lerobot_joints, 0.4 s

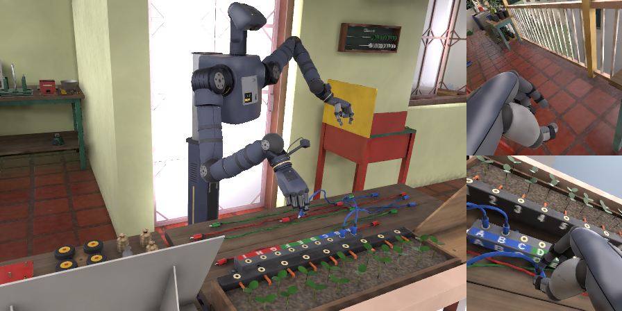R joints 13 13 13 111 5 -85 33, 548 -366 97, 20 19 -96, 78 -62 3, 3, tips 14 32 124, 17 55 126, 7 45 63, -10 43 56, -21 42 51. L joints 14 115 -42 140 20 -47 131, 419 414 212, 36 -15 -92, -74 -65 -18, 15, tips 15 -26 124, 15 -68 125, 7 -44 74, -10 -40 66, -22 -39 60. Torso joints 718. Base. Camera 919 -1349 611, -51 80 -32, 83 55 4
{"right_j1.pos": 12.9, "right_j2.pos": 13.4, "right_j3.pos": 12.9, "right_j4.pos": 110.7, "right_j5.pos": 5.0, "right_j6.pos": -84.8, "right_j7.pos": 33.2, "right_grip.pos": 3, "right_thumb_x.pos": 14.2, "right_thumb_y.pos": 32.0, "right_thumb_z.pos": 124.1, "right_index_x.pos": 17.3, "right_index_y.pos": 55.1, "right_index_z.pos": 126.1, "right_middle_x.pos": 6.8, "right_middle_y.pos": 44.7, "right_middle_z.pos": 62.9, "right_ring_x.pos": -10.1, "right_ring_y.pos": 43.1, "right_ring_z.pos": 56.5, "right_little_x.pos": -21.5, "right_little_y.pos": 41.5, "right_little_z.pos": 51.2, "left_j1.pos": 14.4, "left_j2.pos": 115.0, "left_j3.pos": -41.8, "left_j4.pos": 140.0, "left_j5.pos": 20.1, "left_j6.pos": -46.6, "left_j7.pos": 130.7, "left_grip.pos": 16, "left_thumb_x.pos": 15.1, "left_thumb_y.pos": -25.7, "left_thumb_z.pos": 124.2, "left_index_x.pos": 14.8, "left_index_y.pos": -67.9, "left_index_z.pos": 125.3, "left_middle_x.pos": 6.5, "left_middle_y.pos": -43.6, "left_middle_z.pos": 74.1, "left_ring_x.pos": -9.6, "left_ring_y.pos": -40.0, "left_ring_z.pos": 65.8, "left_little_x.pos": -21.6, "left_little_y.pos": -38.7, "left_little_z.pos": 59.9, "t1.pos": 718.5, "forward.pos": 0.0, "left.pos": 0.0, "turn_left.pos": 0.0}

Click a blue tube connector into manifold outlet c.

{"right_j1.pos": 19.9, "right_j2.pos": 12.1, "right_j3.pos": 19.2, "right_j4.pos": 93.5, "right_j5.pos": 17.9, "right_j6.pos": -69.0, "right_j7.pos": 31.2, "right_grip.pos": 0, "right_thumb_x.pos": 16.6, "right_thumb_y.pos": 47.3, "right_thumb_z.pos": 119.4, "right_index_x.pos": 19.0, "right_index_y.pos": 40.2, "right_index_z.pos": 120.1, "right_middle_x.pos": 6.8, "right_middle_y.pos": 44.7, "right_middle_z.pos": 62.8, "right_ring_x.pos": -10.2, "right_ring_y.pos": 43.3, "right_ring_z.pos": 56.1, "right_little_x.pos": -21.5, "right_little_y.pos": 41.7, "right_little_z.pos": 51.8, "left_j1.pos": 14.4, "left_j2.pos": 114.9, "left_j3.pos": -41.8, "left_j4.pos": 140.1, "left_j5.pos": 20.1, "left_j6.pos": -46.7, "left_j7.pos": 130.7, "left_grip.pos": 16, "left_thumb_x.pos": 15.1, "left_thumb_y.pos": -25.7, "left_thumb_z.pos": 123.9, "left_index_x.pos": 14.6, "left_index_y.pos": -67.6, "left_index_z.pos": 125.3, "left_middle_x.pos": 6.4, "left_middle_y.pos": -43.8, "left_middle_z.pos": 74.2, "left_ring_x.pos": -9.7, "left_ring_y.pos": -39.2, "left_ring_z.pos": 65.7, "left_little_x.pos": -21.5, "left_little_y.pos": -38.7, "left_little_z.pos": 60.0, "t1.pos": 718.6, "forward.pos": 0.0, "left.pos": 0.0, "turn_left.pos": 0.0}
